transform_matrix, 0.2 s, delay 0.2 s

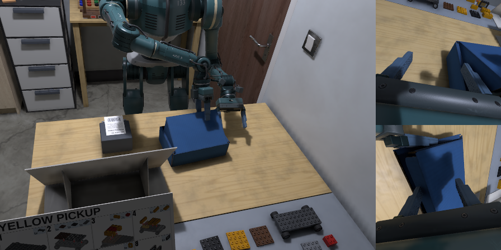R 481 111 146, 43 6 -90, 89 14 43, 67. L 497 250 92, 87 -3 -50, -1 -100 3, 100. Base. Camera 1382 -255 926, -71 24 -66, 22 97 12
right matrix: -0.158 0.890 0.428 0.481 0.987 0.145 0.063 0.111 -0.006 0.433 -0.902 0.146; gripper: 0.067
left matrix: 0.496 -0.015 0.868 0.497 0.020 -0.999 -0.028 0.250 0.868 0.031 -0.495 0.092; gripper: 0.100
base: 0.000 0.000 0.000

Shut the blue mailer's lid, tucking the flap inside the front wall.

right matrix: -0.159 0.918 0.363 0.480 0.987 0.152 0.047 0.110 -0.012 0.366 -0.931 0.121; gripper: 0.066
left matrix: 0.534 -0.021 0.845 0.495 -0.018 -1.000 -0.013 0.251 0.845 -0.009 -0.535 0.076
